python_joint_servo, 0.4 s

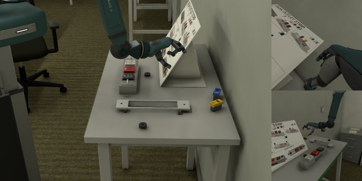R joints -71 72 96 -67 1, 269 639 1005, 21 64 -74, 26 69 67, 44, tips 15 7 124, 15 87 125, 7 44 74. Torso joints 865. Base. Camera 1156 -211 1536, -71 52 -48, 60 80 -2
arm.servo_j([-1.232, 1.250, 1.668, -1.162, 0.023])
arm.gripper.move(0.044)
arm.move_thumb(0.015, 0.007, 0.124)
arm.move_index(0.015, 0.087, 0.125)
arm.move_middle(0.007, 0.044, 0.074)
torso.move(0.865)
base.move(0.000, 0.000, 0.000)

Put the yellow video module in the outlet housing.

arm.servo_j([-1.115, 1.129, 1.403, -0.413, -0.373])
arm.move_index(0.014, 0.088, 0.125)
arm.move_middle(0.007, 0.044, 0.073)
